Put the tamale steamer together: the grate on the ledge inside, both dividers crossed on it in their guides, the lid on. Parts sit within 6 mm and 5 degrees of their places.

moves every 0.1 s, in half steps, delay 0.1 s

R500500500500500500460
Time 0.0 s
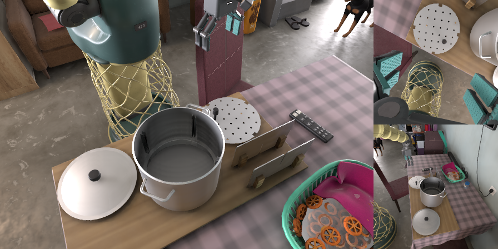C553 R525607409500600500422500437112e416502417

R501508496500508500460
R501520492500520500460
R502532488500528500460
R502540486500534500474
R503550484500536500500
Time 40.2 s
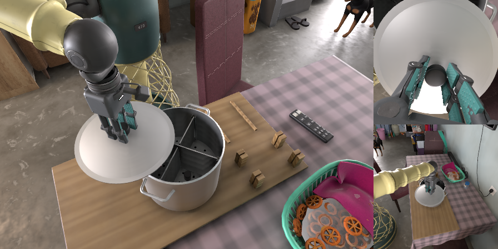C553 R464621338499600500461500408033e356531385

R605504507e597488486
R601504508e592494488
R592504507e583498490
R570502504
R546500502
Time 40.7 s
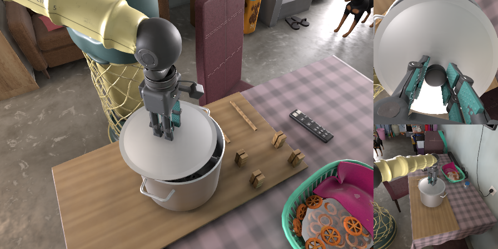C553 R492622340499600500461500408033e385528381

R521498501
hold
hold
hold
hold
hold
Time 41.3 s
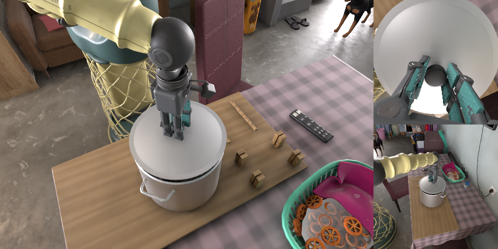C553 R494622340500600500461500408033e387529381

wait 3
R500500500
R500504500
R500508500
R500510500
R502512501
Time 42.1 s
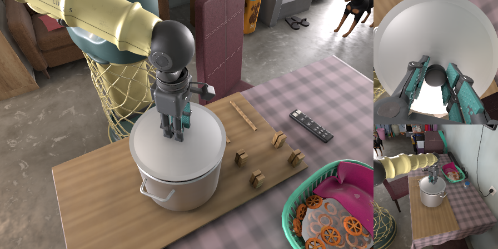C553 R494624340500600500461500408033e388529380

R502512501
R500512500
R499510502
R499508502
R501506503
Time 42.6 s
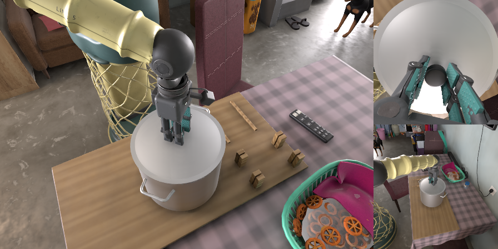C553 R494628340500600500461500408033e388530380

R502504501
hold
hold
R500502500500500500525
hold
hold
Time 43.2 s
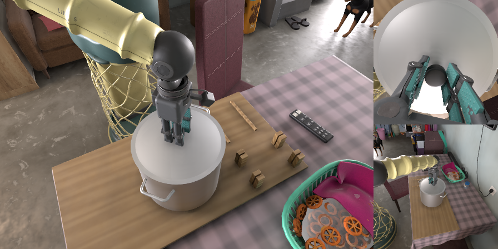C553 R494628339500600500461500408038e389530379

hold
R501494503
R501480503
R499462502500500500532e490494505
R496438505e484488511
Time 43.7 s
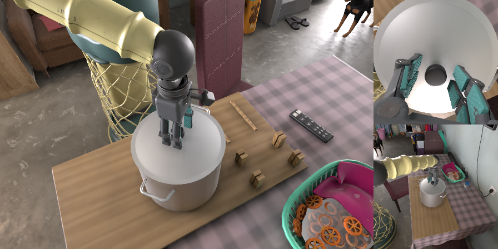C553 R494626340500600500461500408059e388529380

R492422510e480478521
R480418529e467470529
R467428548
R460442558
R458456558
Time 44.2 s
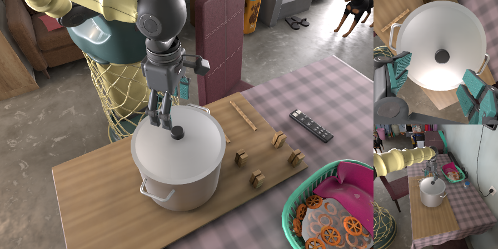C553 R490608345500600500461500408091e380523386

R468472546
R479482533e471494511
R491492516
R496498505
hold
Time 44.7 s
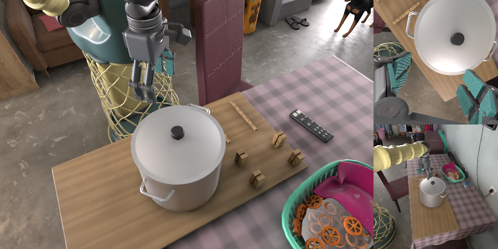C553 R483601356500600500461500408091e370519391

hold
hold
hold
hold
hold
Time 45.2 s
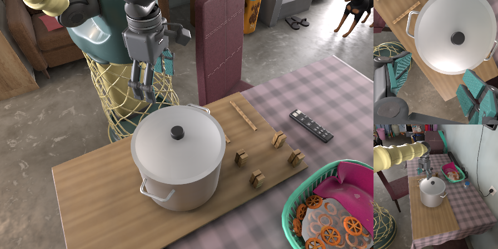C553 R482601356500600500461500408091e370519391

hold
hold
hold
hold
hold
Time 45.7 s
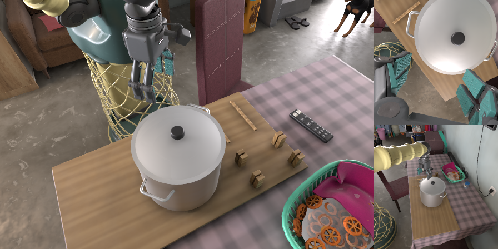C553 R482601356500600500461500408091e370519391

done
